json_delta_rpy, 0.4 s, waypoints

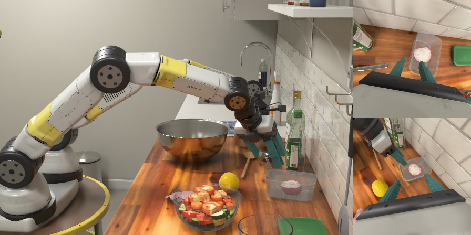R 805 41 172, 40 47 -79, 89 -41 21, 78. L 849 176 87, 37 -28 -88, -23 -95 21, 46. Camera 691 -1373 634, -12 96 -24, 99 12 -1

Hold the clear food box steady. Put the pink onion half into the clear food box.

{"right": {"position": {"x": -1.5, "y": -1.4, "z": 1.6}, "rotation": {"roll": -0.1, "pitch": 0.3, "yaw": 0.1}}, "left": {"position": {"x": -38.0, "y": 22.3, "z": 53.2}, "grip": 0.54}}
